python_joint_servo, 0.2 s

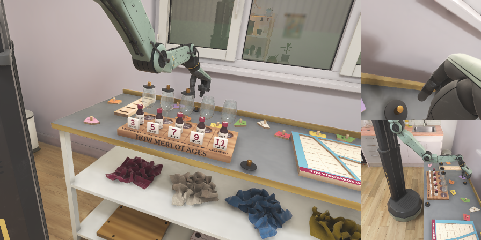R joints -34 38 58 -17 -64 30, 716 379 101, -1 -1 -100, 99 13 -1, 22, tips 19 27 148, 20 85 150, 8 52 90, -13 48 80. Torso joints 675. Base. Camera -35 -565 436, 53 76 -38, 84 -54 8
arm.servo_j([-0.588, 0.664, 1.017, -0.303, -1.118, 0.515])
arm.gripper.move(0.022)
arm.move_thumb(0.019, 0.027, 0.148)
arm.move_index(0.020, 0.085, 0.150)
arm.move_middle(0.008, 0.052, 0.090)
arm.move_ring(-0.013, 0.048, 0.080)
torso.move(0.675)
base.move(0.000, 0.000, 0.000)

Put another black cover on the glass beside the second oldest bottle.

arm.servo_j([-0.593, 0.714, 0.870, -0.323, -1.015, 0.554])
arm.move_middle(0.008, 0.053, 0.089)
arm.move_ring(-0.013, 0.048, 0.079)
